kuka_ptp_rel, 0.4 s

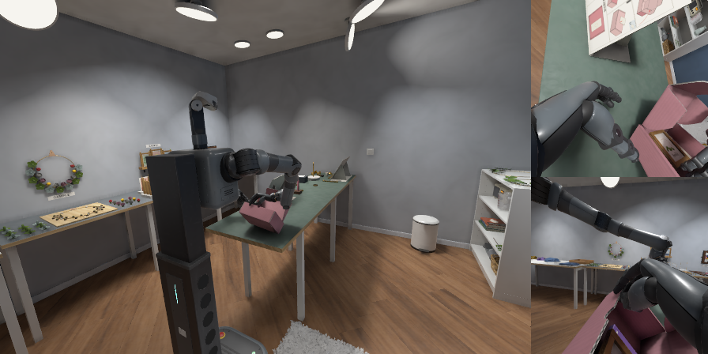R joints 79 31 -126 67 31 70 72, 472 73 177, -60 48 -64, 14 85 51, 0, tips 12 53 119, 25 60 122, 6 58 127, -13 55 121. L joints 59 54 -70 54 136 -64 24, 627 259 152, -43 -83 -36, -75 10 65, 92, tips 17 8 123, 28 -100 124, 6 -101 124, -17 -101 121. Torso joints 759. Base. Camera -640 -726 649, 83 52 -20, 52 -85 -4

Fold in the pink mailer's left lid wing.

R: PTP_REL {A1 0.09, A2 9.15, A3 3.77, A4 18.95, A5 -4.79, A6 -18.15, A7 -15.43}
L: PTP_REL {A1 0.04, A2 -0.41, A3 0.11, A4 -0.77, A5 -0.02, A6 -0.34, A7 -0.23}
L: GRIP(91.9)
